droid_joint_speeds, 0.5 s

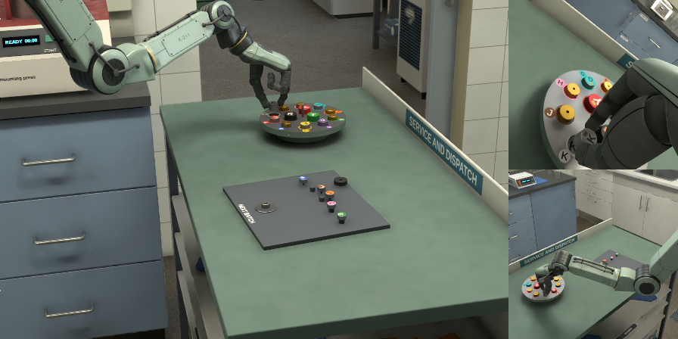R joints -29 22 82 -25 -72 39, 681 254 964, 6 -1 -100, 99 -16 6, 8, tips 20 36 149, 22 73 150, 8 54 76, -13 51 67. Torso joints 788. Base. Camera 75 -1654 1640, 25 88 -39, 96 -29 -3

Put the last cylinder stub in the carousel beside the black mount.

[0.00, 0.00, -0.07, -0.01, 0.07, 0.03, 1.00, 0.000, 0.000, 0.000, 0.000, 0.000, 0.000, 0.000, 0.000, 0.000, 0.000, 0.000, 0.000, 0.000, 0.000, 0.000, 0.000]
